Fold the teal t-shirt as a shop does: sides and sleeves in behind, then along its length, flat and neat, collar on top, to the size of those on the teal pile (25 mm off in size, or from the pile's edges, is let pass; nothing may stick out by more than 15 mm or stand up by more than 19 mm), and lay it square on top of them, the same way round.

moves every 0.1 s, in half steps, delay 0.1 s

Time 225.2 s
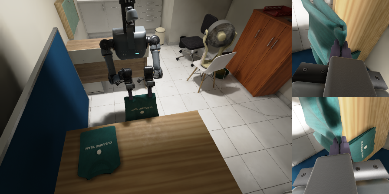C548 R471717437514582444515442420007e422734520 L510717445507582443515443420008e532732538

B529500500
B540500500
B549500500
L501498496 B556500500
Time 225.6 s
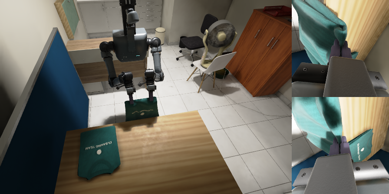C548 R473717424514582444515442420007e424734509 L512717431507582443515442420008e535732526

B560500499
B562500499
B560500500
B556500500
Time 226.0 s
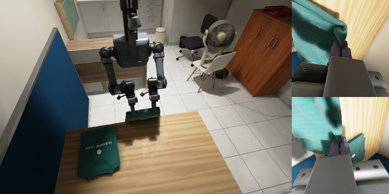C548 R478717397514582444515442420007e428734483 L517717404507582443515443420008e539732500

B548500500
B539500500
B528500500
B516500500
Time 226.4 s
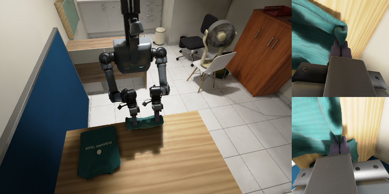C548 R482717376514582444515442420007e432734461 L521717384507582443515442420008e543732479

hold
hold
B500500500
hold
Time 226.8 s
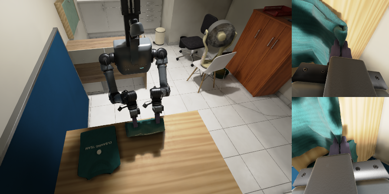C548 R482717375514582444515442420007e433734457 L521717383507582443515443420008e544732475

hold
R501502496 L501502496
R500508498502500500500 L500508498502500500500
R501512496504500501500 L501512496504500501500
